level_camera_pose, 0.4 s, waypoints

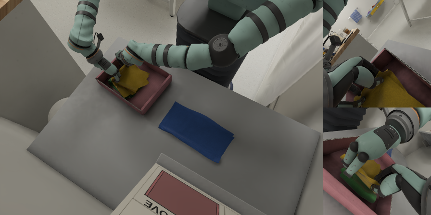R -219 755 433, 1 100 0, 78 -1 -62, 0, tips 14 35 102, 19 47 104, 3 48 104. L -174 755 494, 0 100 0, 81 0 -59, 0, tips 13 -35 103, 17 -47 105, 3 -47 104. Base. Camera 1598, -3 93 36, 100 3 0
R445689358501600500578499438000t500500500i500500500m500500500 L456689374500600500581500441000t500500500i500500500m500500500 B500500500

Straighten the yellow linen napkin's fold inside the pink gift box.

R444690359500600500578499438000t501512495i499491496m500497499 L455690375500600500581500441000t502487495i500511496m501504498
